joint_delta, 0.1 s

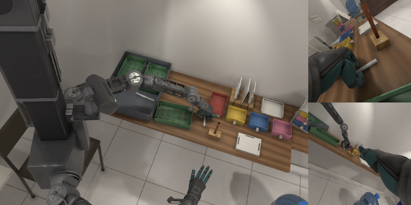R joints 115 44 -140 95 39 16 60, 630 -140 105, 29 37 -88, 51 72 47, 30, tips 56 104 74, 27 144 97, 4 153 102, -18 145 97. L joints 86 31 -110 42 109 -33 -7, 778 330 5, 5 -1 -100, -97 22 -5, 12, tips 18 -28 106, 18 -66 108, 6 -44 74, -10 -40 66. Torso joints 209. Base. Camera 290 -691 1500, 10 61 -79, 100 -7 6

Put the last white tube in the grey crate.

R500500500500500500500499t500500500i500499501m501500500r500500500 L499500500499500500500501t500500500i500500500m500500500r500500500 B500500500
